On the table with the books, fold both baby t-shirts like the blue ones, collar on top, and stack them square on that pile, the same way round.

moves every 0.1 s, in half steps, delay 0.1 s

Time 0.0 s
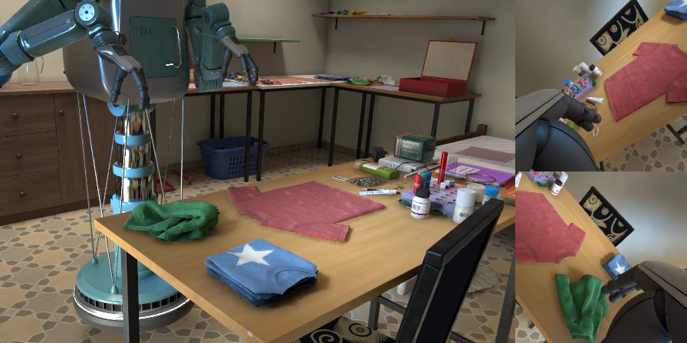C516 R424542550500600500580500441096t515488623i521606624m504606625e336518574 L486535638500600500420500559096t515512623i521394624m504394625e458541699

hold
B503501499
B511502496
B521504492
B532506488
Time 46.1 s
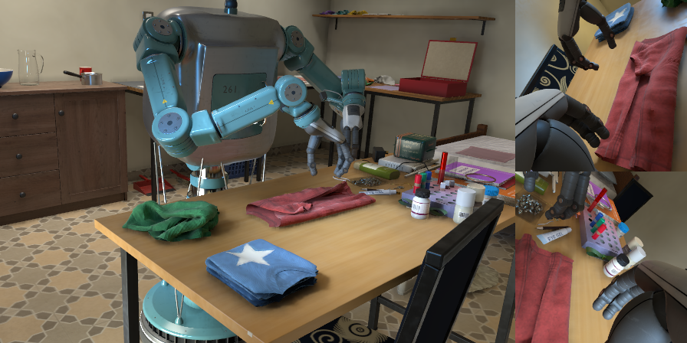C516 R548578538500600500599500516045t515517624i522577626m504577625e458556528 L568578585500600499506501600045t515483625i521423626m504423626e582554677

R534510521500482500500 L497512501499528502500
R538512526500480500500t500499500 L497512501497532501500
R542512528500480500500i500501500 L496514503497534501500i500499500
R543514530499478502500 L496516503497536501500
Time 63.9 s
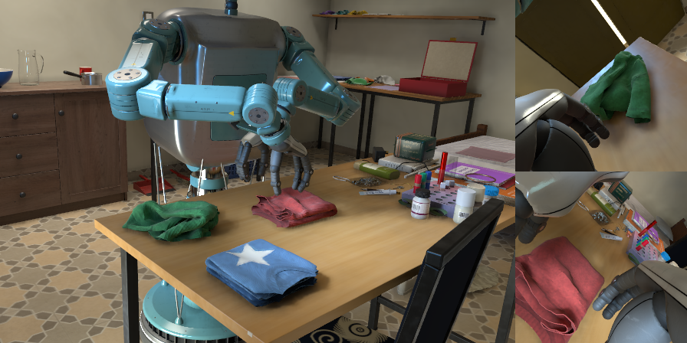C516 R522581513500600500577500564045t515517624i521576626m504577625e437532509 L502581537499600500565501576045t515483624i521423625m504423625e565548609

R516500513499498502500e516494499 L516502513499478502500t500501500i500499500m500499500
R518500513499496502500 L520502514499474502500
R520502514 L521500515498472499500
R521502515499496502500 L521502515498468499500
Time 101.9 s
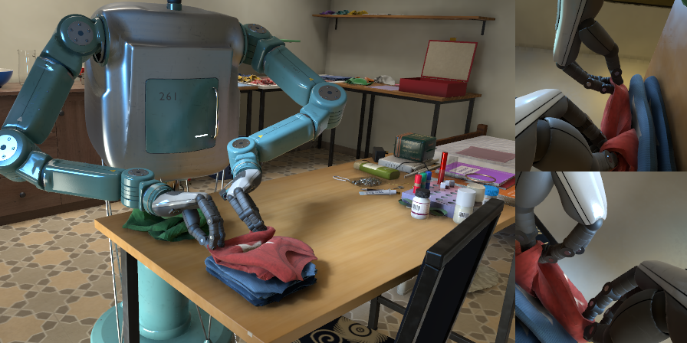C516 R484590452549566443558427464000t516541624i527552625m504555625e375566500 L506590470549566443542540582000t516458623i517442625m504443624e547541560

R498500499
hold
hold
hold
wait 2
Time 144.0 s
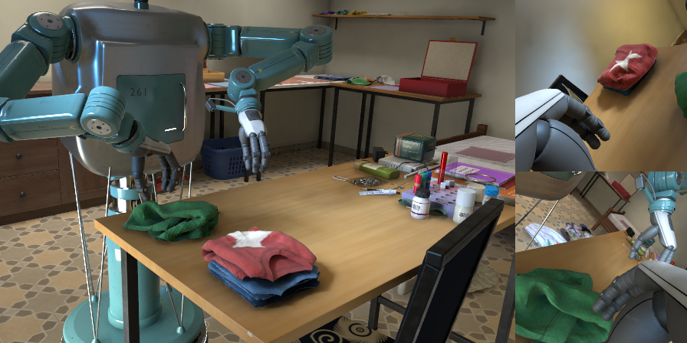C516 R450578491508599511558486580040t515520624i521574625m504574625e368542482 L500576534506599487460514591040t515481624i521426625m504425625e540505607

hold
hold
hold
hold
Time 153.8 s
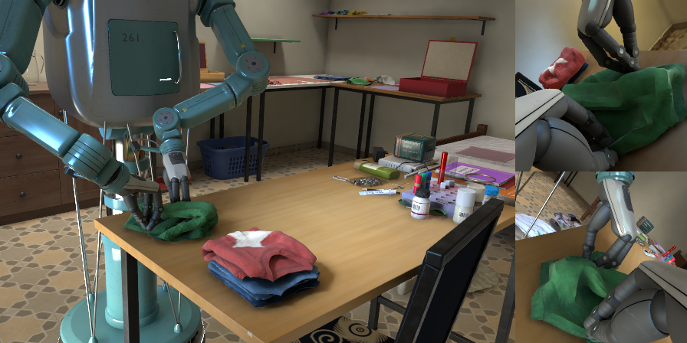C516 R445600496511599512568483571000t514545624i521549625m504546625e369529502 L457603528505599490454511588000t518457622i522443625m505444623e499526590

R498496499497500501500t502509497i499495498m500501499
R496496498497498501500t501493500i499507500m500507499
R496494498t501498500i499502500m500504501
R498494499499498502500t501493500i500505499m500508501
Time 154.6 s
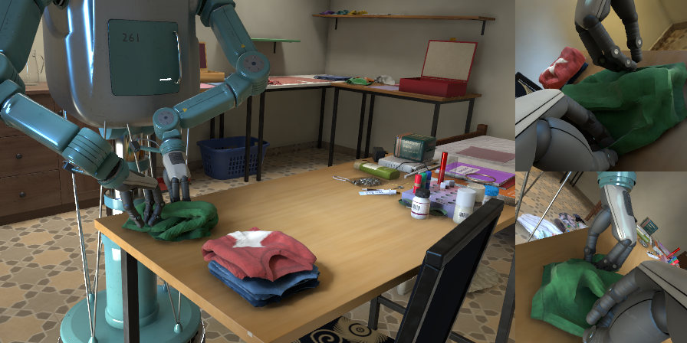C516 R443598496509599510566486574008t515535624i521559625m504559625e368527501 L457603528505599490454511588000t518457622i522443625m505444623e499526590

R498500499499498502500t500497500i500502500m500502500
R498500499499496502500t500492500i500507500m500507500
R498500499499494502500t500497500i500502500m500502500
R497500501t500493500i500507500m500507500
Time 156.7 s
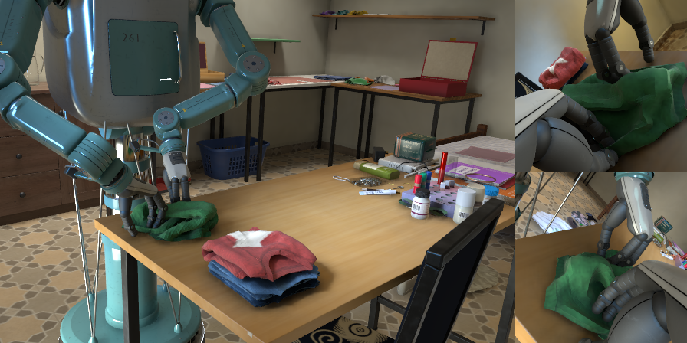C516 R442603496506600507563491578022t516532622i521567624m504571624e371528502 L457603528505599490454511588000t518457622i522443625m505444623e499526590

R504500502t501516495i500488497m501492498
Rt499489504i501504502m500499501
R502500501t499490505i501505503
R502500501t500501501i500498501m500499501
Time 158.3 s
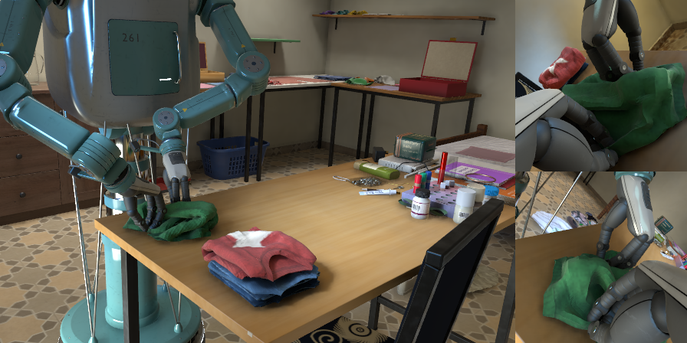C516 R444603498506600507563491578000t515546621i521556624m504556623e371529502 L457603528505599490454511588000t518457622i522443625m505444623e499526590

Rm500495498
hold
Ri501482493
Rt505521490
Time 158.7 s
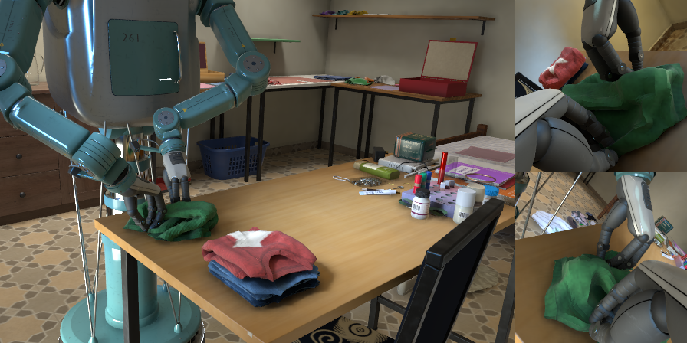C516 R444603498506600507563491578000t513546621i519556624m504555622e371529502 L457603528505599490454511588000t518457622i522443625m505444623e499526590

Ri501482492
Rm501495498
Rt504521489m501494498
Ri495485493
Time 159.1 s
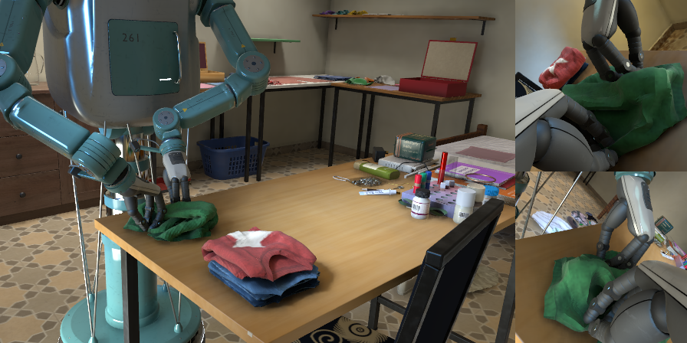C516 R444603498506600507563491578000t515547621i526553624m504555623e371529502 L457603528505599490454511588000t518457622i522443625m505444623e499526590

hold
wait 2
R502498501500502500500 L502498501
R503492499500504500500 L504494500
R503484499500508500500 L511486501
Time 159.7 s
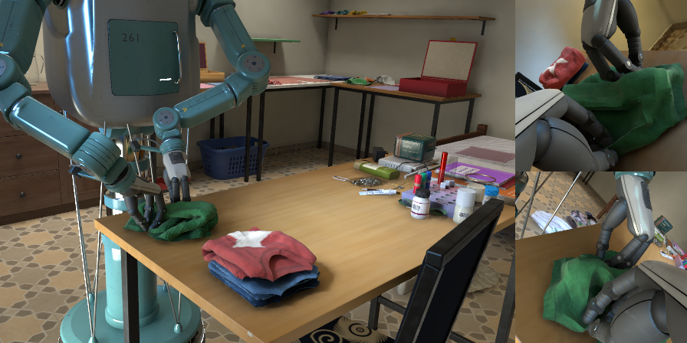C516 R444602498506600507564491577000t515547621i526552624m504555623e371529502 L457602528505599491454511588000t518457622i522443625m505444623e499525590

R504478502500512500500 L514476503498502499500
R504472502503516499500 L519470503
R506464501503518499500e471488490 L519466503498502499500e529478501
R506460501501520498500e468486488 L523460503496502498500e530474502
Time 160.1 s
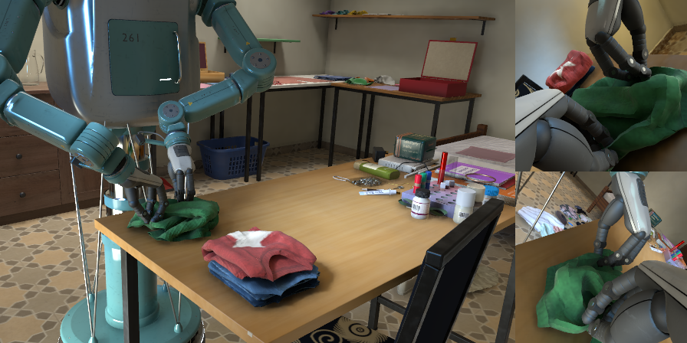C516 R445596498507600507571490569000t515547621i526552624m504555623e366527501 L461596528506599489456512589000t518457622i522443625m505444623e504522591

R508456502501522498500e467486490 L525456504e533472505
R509454504504524497500e468488493 L529454505496500498500e534472508
R509452504504526497500 L529452505496502498500
R510452503502526496500 L530452504
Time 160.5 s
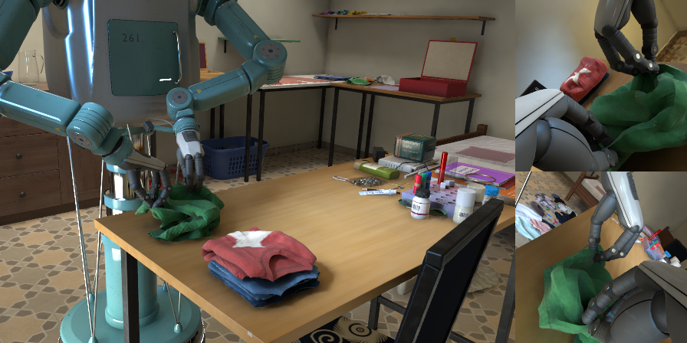C516 R447587499509599507582489556000t515547621i526552624m504555623e359524499 L466587529507599486457515589000t518457622i522443625m505444623e512516592

R511452501502524496500 L530452502498502499500
R513454502502524496500 L530454504496502498500
R513456502501522498500 L530458504e530468513
R512456504501520498500 L530458504498500499500e528466512
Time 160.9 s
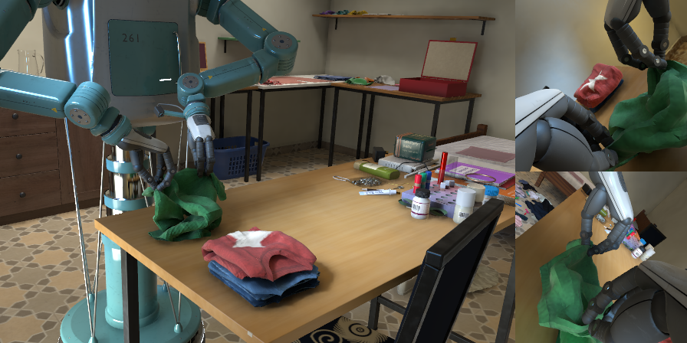C516 R449577499512599505590487541000t515547621i526552624m504555623e354522498 L472577530507599484458517589000t518457622i522443625m505444623e518510595

R514456503502520496500 L530458502498500499500e527468513
R519456503502522496500 L532458503496502498500e527468518
R521456504502522496500 L533458501
R523454503502522496500 L536458500
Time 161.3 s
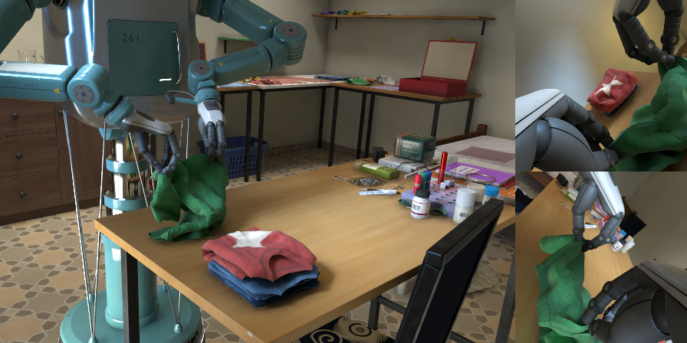C516 R453568500515599504595484526000t515547621i526552624m504555623e353520497 L479568530508598482459519589000t518457622i522443625m505444623e524503599

R523456503502522496500t504521490 L538456501498500499500
R526454502501520494500 L539456502496502498500
R528454503501520494500t504521489m500493497 L540454500
R530452504500522496500 L538454499498502499500e521458524
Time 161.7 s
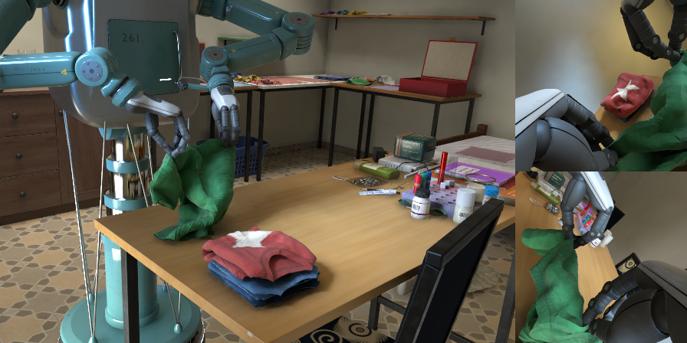C516 R459558500520598502597480511000t515548621i527552624m504556624e355520497 L487558530508598481460521589000t518457622i522443625m505444623e529496605

R529454505500522496500t504521489 L538456499e520458523
R528454503500520496500 L538456501496502498500e518462527
R528454503500520496500 L537456498
R529452501500520496500 L537456498
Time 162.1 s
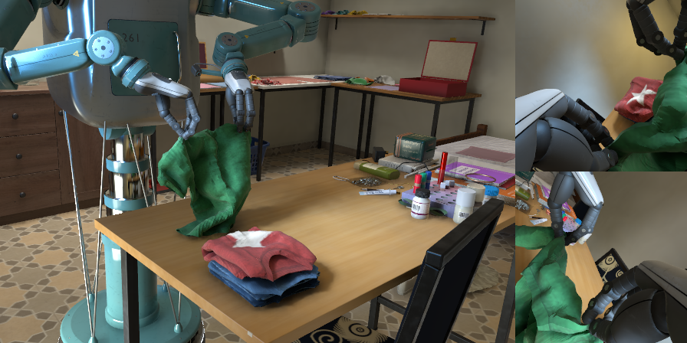C516 R465548501522597499597477496000t514548621i526552624m504556624e360522497 L495549530509597479461523589000t518457622i522443625m505444623e533488611

R527454500500518496500 L534456499498500499500
R525456499499518497500 L534456499496502498500
R525452499499518497500 L532454498496502498500
R528448498499518497500 L535450497496502498500
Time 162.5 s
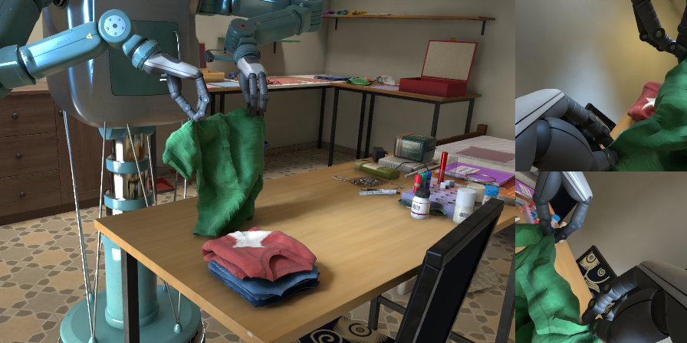C516 R470538500525597496595475483000t514548621i526552624m504556624e368523497 L502540530510597477462525589000t518457622i522443625m505445623e536482617

R530446497499520497500 L535448497e507462526
R530446497499520497500 L538448496496502498500e506462528
R530446497497520496500 L536448496
R530446495497518496500 L535448497496502498500
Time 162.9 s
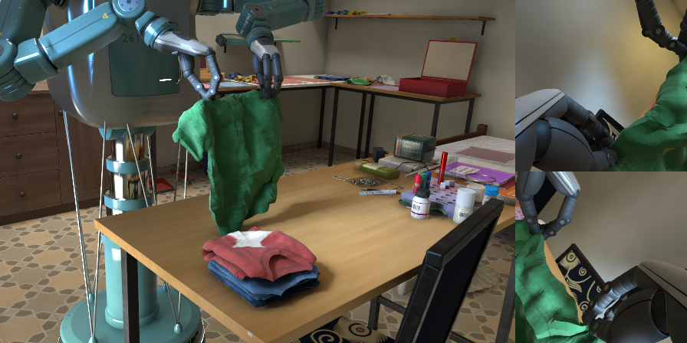C516 R477527500526596491591473470000t514548621i526552624m504556624e380521496 L510529529511596475464527589000t518457622i522443625m505445623e537474623

R530448495499518497500 L533448496
R527452496499518497500 L531454496496502498500
R526456497497516496500 L529458496
R521462497497512496500 L523464498
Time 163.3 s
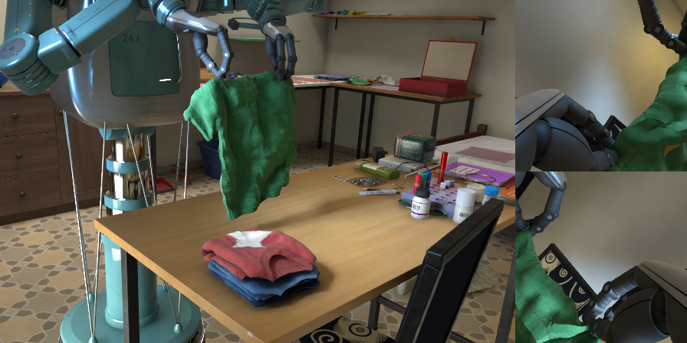C516 R483516498527596487586470459000t514548621i526552624m504556624e390517496 L517519528511595472465530589000t518457622i522443625m505445623e538470628

R517468497499510497500 L519470498498500499500
R513478497500508500500 L513478497
R508486497500504500500 L510486498
hold
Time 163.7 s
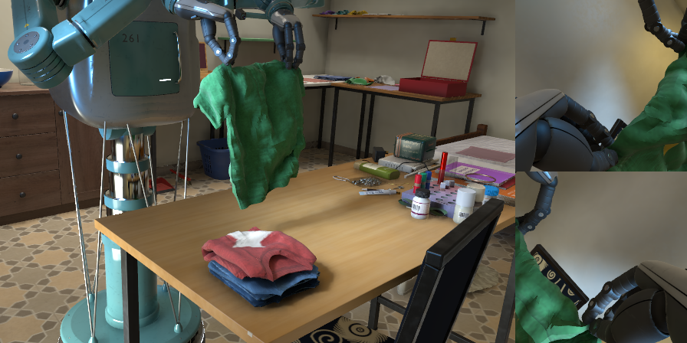C516 R486511498527595486584470454000t514548621i526552624m504556624e396514496 L520514528511595472466531589000t518457622i522443625m505445623e537468629

hold
hold
R500500500
hold
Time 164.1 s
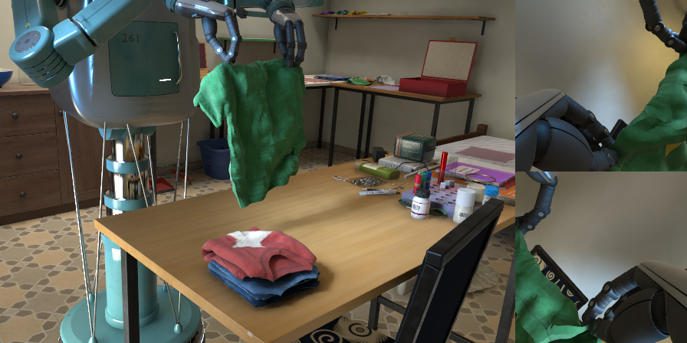C516 R486511498527595486584469455000t514548621i526552624m504556624e396514496 L520514528512595472465531589000t518457622i522443625m505445623e537468630

hold
hold
R500500500500502500500
hold
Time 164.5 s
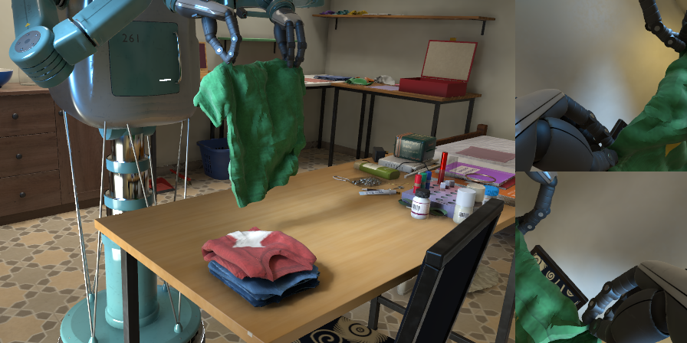C516 R486511498527595485583469454000t514548621i526552624m504556624e396514496 L520514528512595472465531589000t518457622i522443625m505445623e537468629

hold
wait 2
B501501500
B503509500
B506521501
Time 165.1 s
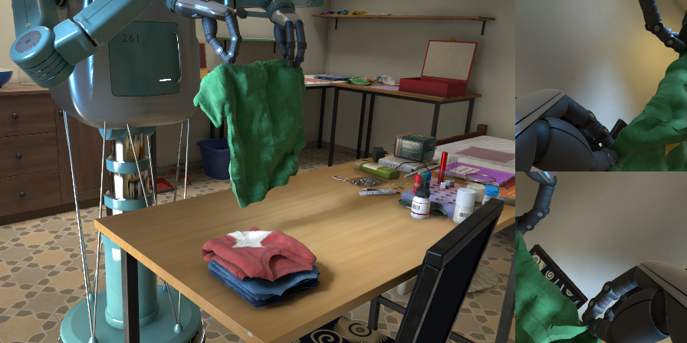C516 R486511498527595485583469454000t514548621i526552624m504556624e397514497 L520514528512595472466531589000t518457622i522443625m505445623e539468630

R505500503 B510535503
B513546504
B515553504
B516556504
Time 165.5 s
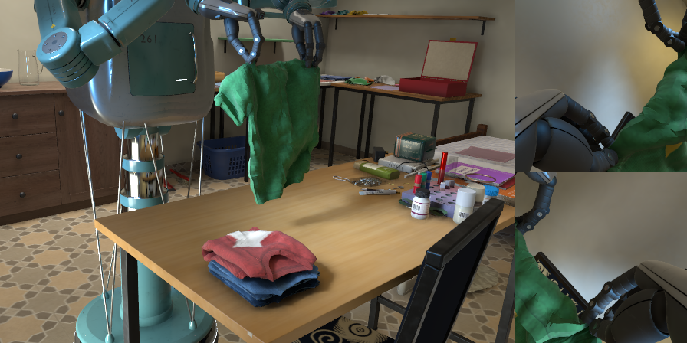C516 R503511506527595486584469455000t514548621i526552624m504556624e416514504 L537514536512595472465531588000t518457622i522443625m505445623e556468639

B516555504
B514551503
B512543503
B509532503
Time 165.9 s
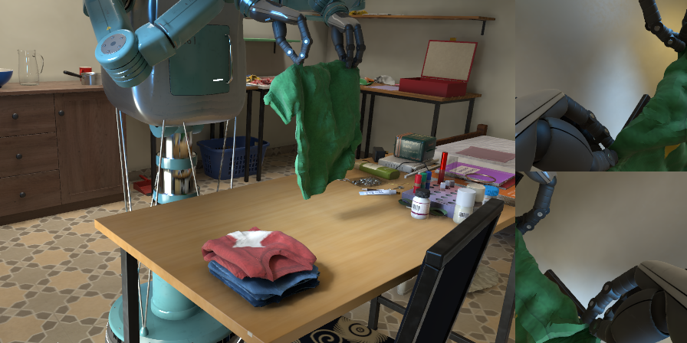C516 R527511517527595486584470456000t514548621i526552624m504556624e439514514 L561514547512595472464531588000t518457622i522443625m505445623e577468650

B506519502
L495498497
hold
hold
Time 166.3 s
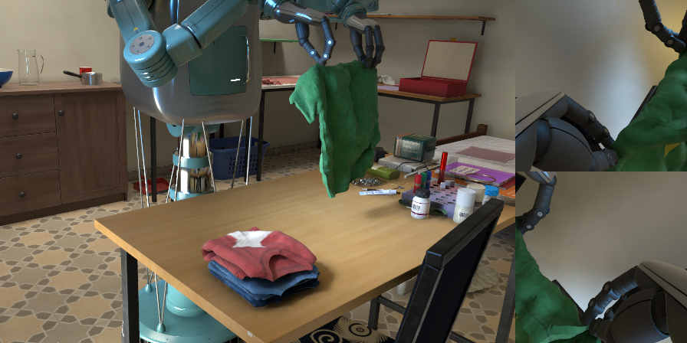C516 R534511520527595486584470456000t514548621i526552624m504556624e444514516 L568514551512595472463531588000t518457622i522443625m505445623e582468653

hold
hold
hold
hold
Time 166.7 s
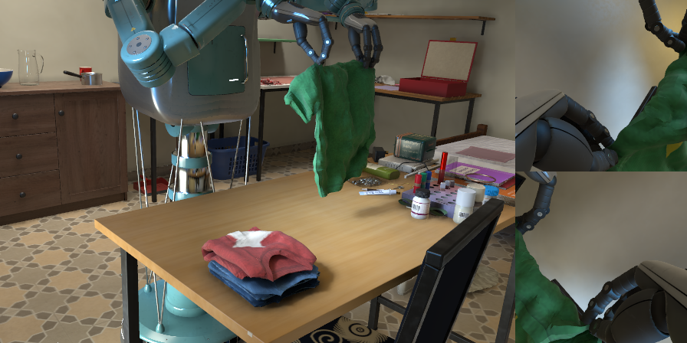C516 R534511520527595486584469456000t514548621i526552624m504556624e444514516 L567514551512595472463531588000t518457622i522443625m505445623e582468653

hold
hold
hold
hold
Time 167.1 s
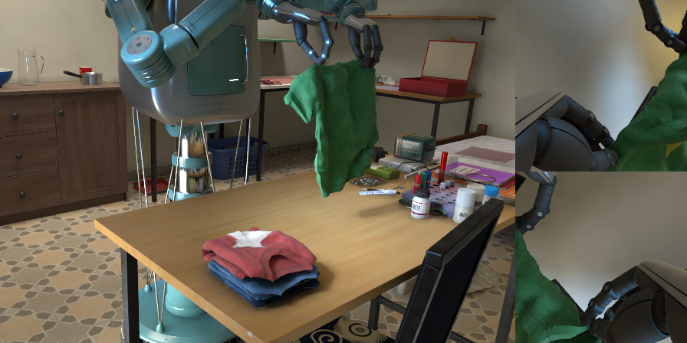C516 R534511520527595486584469456000t514548621i526552624m504556624e444514516 L567514551512595472463531588000t518457622i522443625m505445623e582468653

hold
R504500493 L504500493
R506502483498500499500 L508502484498500499500
R511504470499500497500 L514504471496502498500
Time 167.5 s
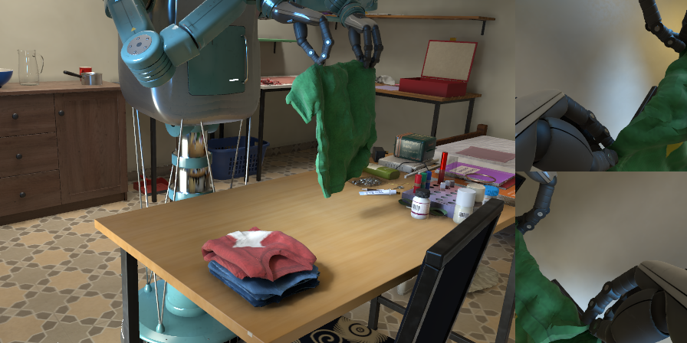C516 R534511519527595486584469456000t514548621i526552624m504556624e444514516 L568514550512595472463531588000t518457622i522443625m505445623e582468652

R514506458498502495500 L520506461496502498500
R519508449498502495500 L526508448495502497500
R522510442496502494500 L528510440494500499500
R523512436496502494500 L532512436492500498500e495510453
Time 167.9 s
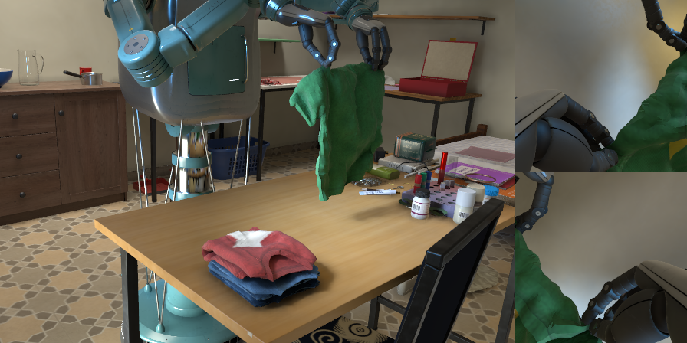C516 R537512510530594484583466456000t514548621i526552624m504556624e442514515 L572515541513594469465534587000t518457622i522443625m505445623e582470645

R524514434496502494500 L532514436493502496500e493510452
R524514434495500493500 L534514436493502496500e491510455
R524514438495500493500 L530514439492502498500
R521518445496502494500 L527516446492502498500
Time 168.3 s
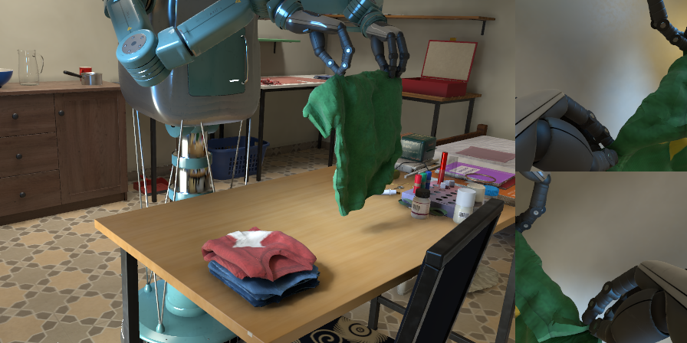C516 R543515496534592481581461456000t514548621i526552624m504556624e442513515 L579518527514592464466539586000t518457622i522443625m505445623e580472635

R516520454498502495500 L523518453
R513518466 L519518467496500498500
R509520478499500497500 L511520479
R502522492 L502524492
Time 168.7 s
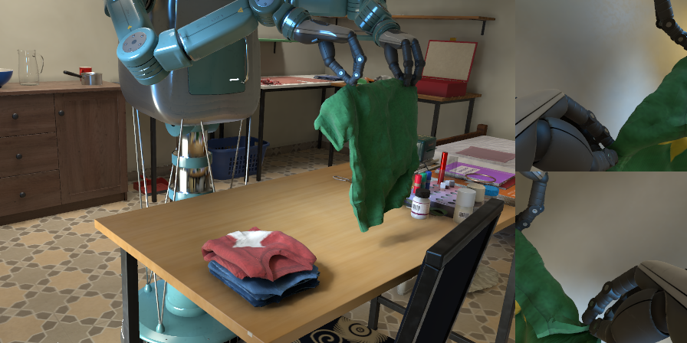C516 R546519487536591480580459456000t514548621i526552624m504556624e442513515 L583522518515591461467542585000t518457622i522443625m505445623e578476628

R496530503 L496528503
R491538509499500502500 L491536509502500501500
R488544514501500503500 L488542514
R485546517503500504500 L485548517504500502500
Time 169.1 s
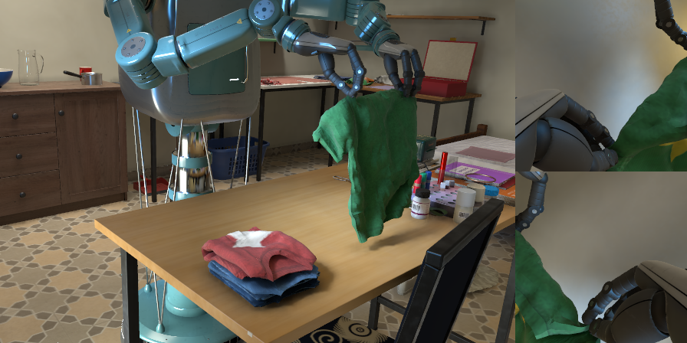C516 R545526487536591480580459456000t514548621i526552624m504556624e440517517 L582528518514591462467541585000t518457622i522443625m505445623e578481629

R483550521503500504500 L484552519504500500500e501522507
R483550521502500505500 L483550521504500500500
R483550521502500505500 L482548522504500502500
R479548523503502504500 L481546524504500502500
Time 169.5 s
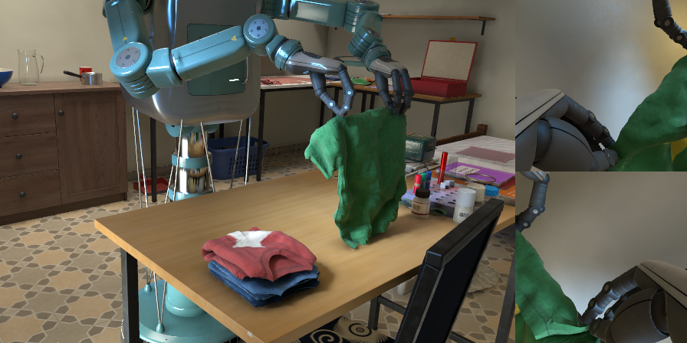C516 R542536492533592481581462456000t514548621i526552624m504556624e436523519 L579539523514592464467539586000t518457622i522443625m505445623e578486631

R478550527503502504500e472522511 L479548525505500503500
R473550531503500504500 L472548529
R470552534 L471550532504500502500
R468554538503500504500 L469552536504500502500
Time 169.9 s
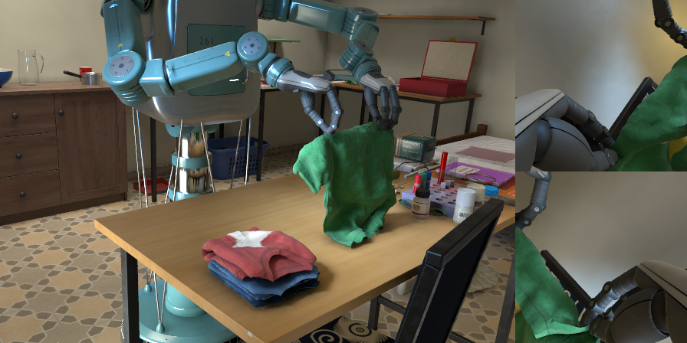C516 R536547498531593483582465455000t514548621i526552624m504556624e430528522 L574549528513593467466536587000t518457622i522443625m505445623e578493634

R467552539502500505500 L469550536504500502500
R467550539 L469548536504500500500e496522516
R469548536503500504500 L470544534504500502500
R471542532 L473540531504500502500
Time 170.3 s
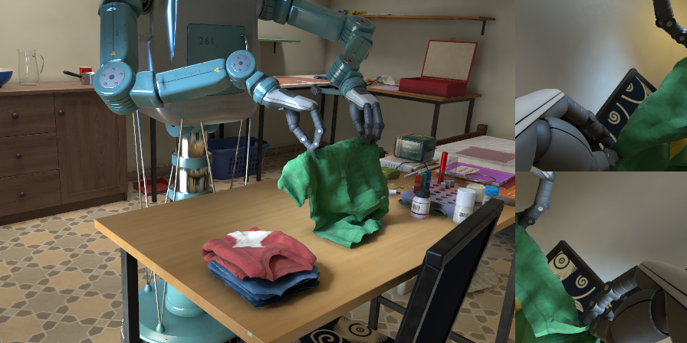C516 R529558506529594484583467454000t514548621i526552624m504556624e423533527 L567559536512594469466533588000t518457622i522443625m505445623e577498638

R475534528501500503500 L478534527504500502500
R483524521501500503500 L484522519
R489516513 L489514513
R495508506 L495508506
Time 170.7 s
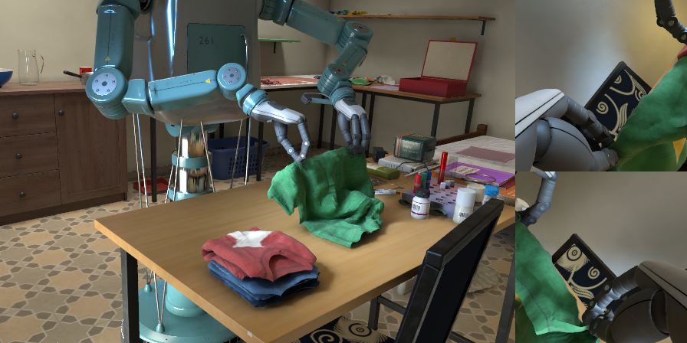C516 R525564511527595485583469454000t514548621i526552624m504556624e419536530 L563565541511595471466531589000t518457622i522443625m505445623e576502640

hold
hold
hold
hold
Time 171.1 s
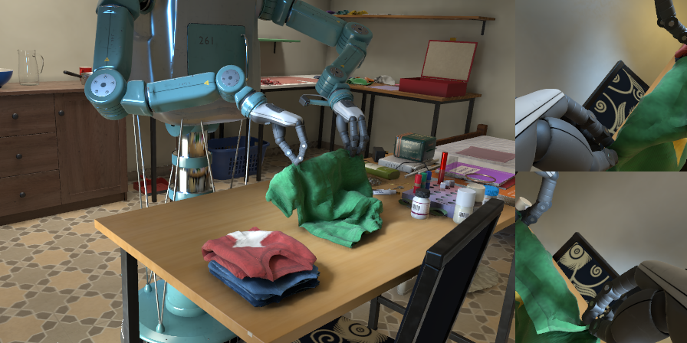C516 R524565512527595485583469454000t514548621i526551624m504556624e418536530 L562566541511595471466531589000t518457622i522443625m505445623e576502640

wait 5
R498506504 L496504503
R494512508 L492510507502500501500
R486520515 L486520515
R480526521501500503500 L481528524502500501500
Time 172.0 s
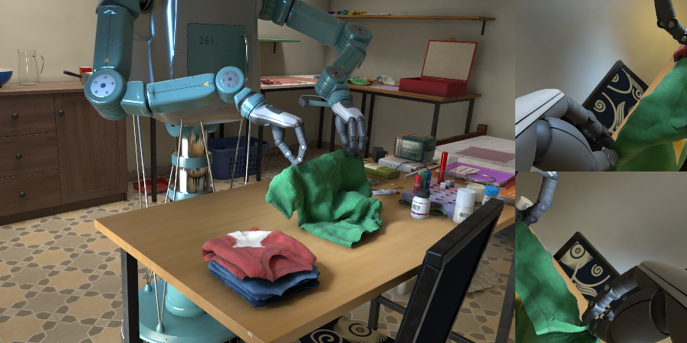C516 R523567513527595485583469454000t514548621i526551624m504556624e417537531 L561567542511595471466530589000t518457622i522443625m505445623e576503641

R474536530 L476534530502500501500
R471540532503500504500 L472536533504500502500e495518511
R468544538503500504500 L469540536504500500500e495518511
R467544539503500504500 L468542538504500500500e492522512
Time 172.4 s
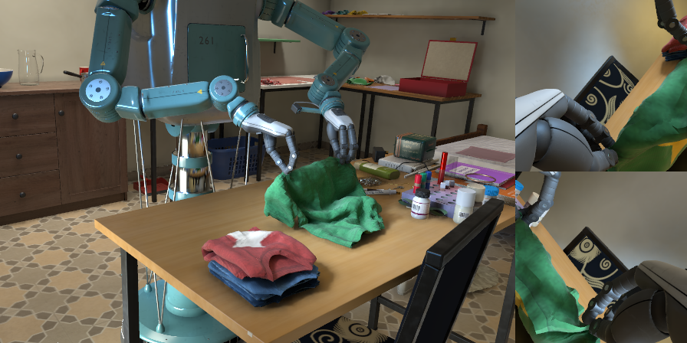C516 R518574519525596486584472454000t514548621i526551624m504556624e411540536 L556575549510596473465529589000t518457622i522443625m505445623e574508644

R465544538 L465542538504500502500
R465542538503500504500 L466540537504500502500
R469536536502500505500 L469534536504500502500
R472530533 L471528532505500503500
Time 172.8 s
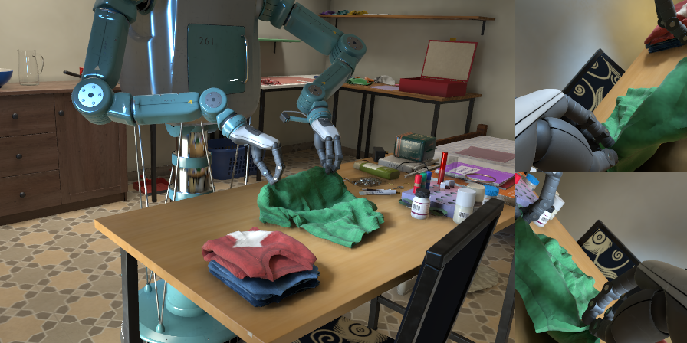C516 R510583527523597488585474453000t514549621i526551624m504556624e405543542 L549583557509597476465526590000t518457622i522443625m505445623e572513647

R472526533503500504500 L473524531
R471522532503500504500e478502513 L473522531504500502500
R471520532502500505500e478500513 L472520533505500503500e496508509
R470518534502500505500e479502516 L470518534e496506507
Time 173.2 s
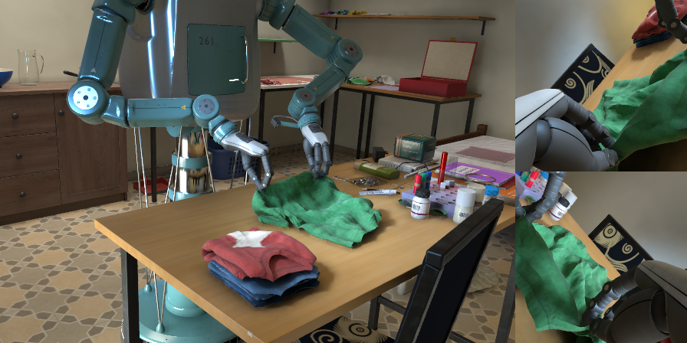C516 R504588534520597489585477453000t514549621i526551624m504556624e400543545 L543588564508597479465523591000t518457622i522443625m505445623e570516650

R471518537502500505500e477502520 L471518535506500501500e493510510
R469518536503500504500 L471518537e492512512
R470516534503500504500 L472516533505500503500
R471516532504500506500 L472516533505500503500
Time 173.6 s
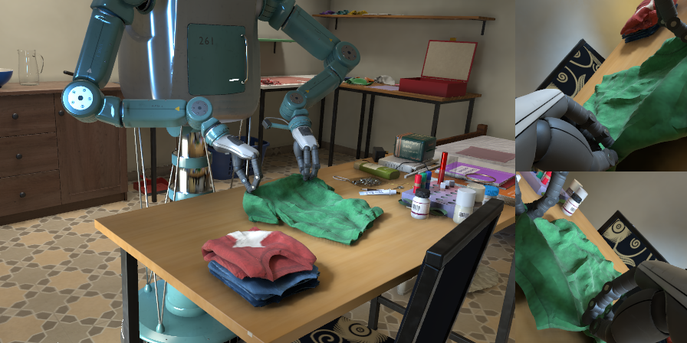C516 R498592542517598491586481453000t514549621i526551624m504556624e395543550 L537592571507598482464519591000t518456622i522443625m505445623e569518652

R473516531 L474514530505500503500m500506498
R475514528502500505500 L477514529
R479510525 L481510524504500500500
R483508521503500504500 L483510521
